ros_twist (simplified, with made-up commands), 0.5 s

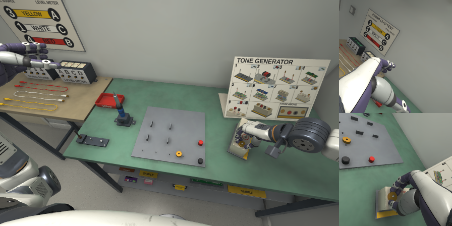R 447 -239 928, 0 0 -100, 77 64 0, 17, tips 15 31 124, 24 63 126, 7 63 125, -10 40 64, -21 39 58. L 442 400 1247, 76 -56 -33, -61 -79 -6, 96, tips 15 12 123, 21 -106 124, 4 -106 125, -13 -107 122, -28 -104 102. Base. Camera 126 12 1445, 64 10 -76, 15 -99 0

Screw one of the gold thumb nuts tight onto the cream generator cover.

right_twist: {linear: {x: 0.000, y: 0.000, z: -0.003}, angular: {x: 0.00, y: -0.01, z: -0.36}}
right_gripper: {position: 0.001}
right_thumb: {thumb_x: 0.003, thumb_y: 0.014, thumb_z: -0.008}
right_index: {index_x: -0.001, index_y: -0.009, index_z: -0.004}
right_middle: {middle_x: -0.001, middle_y: -0.008, middle_z: -0.004}
right_ring: {ring_x: 0.000, ring_y: 0.000, ring_z: -0.009}
right_little: {little_x: 0.000, little_y: 0.002, little_z: -0.008}
left_twist: {linear: {x: 0.000, y: 0.000, z: 0.000}, angular: {x: 0.00, y: 0.00, z: 0.00}}
left_gripper: {position: 0.096}
left_thumb: {thumb_x: 0.000, thumb_y: 0.000, thumb_z: 0.000}
left_index: {index_x: 0.000, index_y: 0.000, index_z: 0.000}
left_middle: {middle_x: 0.000, middle_y: 0.000, middle_z: 0.000}
left_ring: {ring_x: 0.000, ring_y: 0.000, ring_z: 0.000}
left_little: {little_x: 0.000, little_y: 0.000, little_z: 0.000}
cmd_vel: {linear: {x: 0.000, y: 0.000}, angular: {z: 0.000}}
